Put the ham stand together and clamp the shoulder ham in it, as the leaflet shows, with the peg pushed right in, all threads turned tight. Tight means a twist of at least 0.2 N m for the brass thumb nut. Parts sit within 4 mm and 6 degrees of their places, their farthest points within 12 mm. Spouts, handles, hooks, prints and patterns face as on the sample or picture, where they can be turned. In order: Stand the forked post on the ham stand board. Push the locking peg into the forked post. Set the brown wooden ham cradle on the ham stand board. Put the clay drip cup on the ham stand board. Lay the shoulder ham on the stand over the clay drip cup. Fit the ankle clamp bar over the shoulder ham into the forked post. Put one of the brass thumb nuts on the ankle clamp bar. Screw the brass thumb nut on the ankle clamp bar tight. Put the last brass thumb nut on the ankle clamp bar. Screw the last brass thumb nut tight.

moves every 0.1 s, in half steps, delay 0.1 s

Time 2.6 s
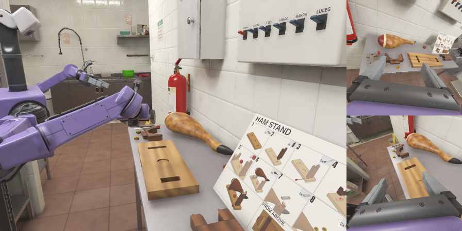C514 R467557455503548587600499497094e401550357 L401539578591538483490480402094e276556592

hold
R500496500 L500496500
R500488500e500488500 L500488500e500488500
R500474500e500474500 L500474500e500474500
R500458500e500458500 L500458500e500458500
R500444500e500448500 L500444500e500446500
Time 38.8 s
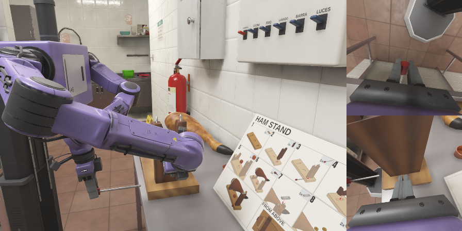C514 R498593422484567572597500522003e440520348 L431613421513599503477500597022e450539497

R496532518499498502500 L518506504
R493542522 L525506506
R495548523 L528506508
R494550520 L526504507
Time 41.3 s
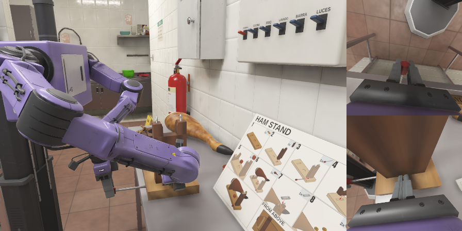C514 R496605428483566573597500523003e443526352 L444614424513599503478500598022e453537501

L513500501
R499526497 L520500503
R501526498 L532500506
L542500508e504500512
R501524498 L555500511
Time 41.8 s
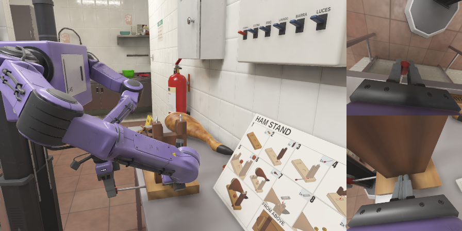C514 R496605428483566573597500523003e443526352 L445614424513599503478500598022e453537502

R501524498 L564500514
L570500516
L573500515
L575500516
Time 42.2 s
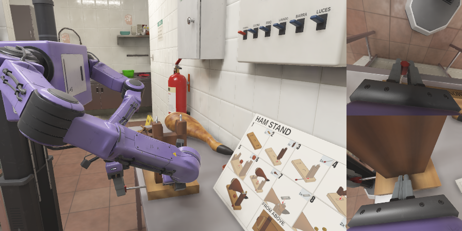C514 R497605428483566573597500523003e444526352 L454614426513599503478500598022e454537505

L573500515
L569500515
L564500514
L556500512
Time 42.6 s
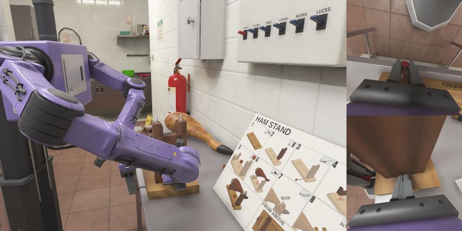C514 R497605428483566573597500523003e444526352 L463614429513599503478500598022e455536507

L546500510
L535500505
L526500504
hold
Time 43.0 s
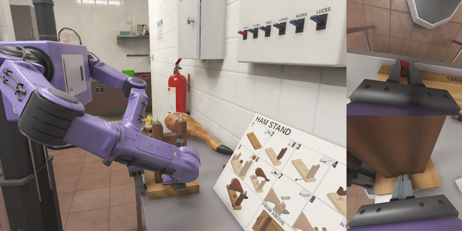C514 R497605428483566573597500523003e444526352 L469614430513599503478500598022e456535508

hold
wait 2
L509500501
L504500500501500498521
L503500499
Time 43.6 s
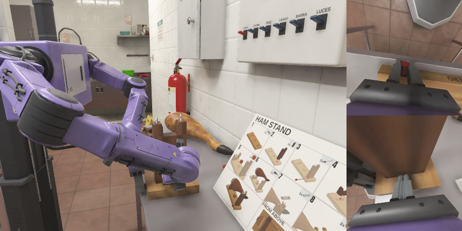C514 R496605428483566573597500523003e444526352 L469614430513599503478500598022e456535508

L500498500
L495498497500502500500
L493494496
L492490495
